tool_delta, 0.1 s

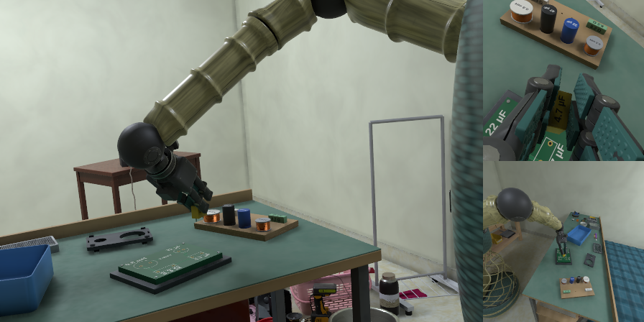R -116 282 1192, 36 64 68, 88 1 -47, 17. Camera 421, -1 17 99, 100 8 0

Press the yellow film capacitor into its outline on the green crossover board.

R464502482486500511483
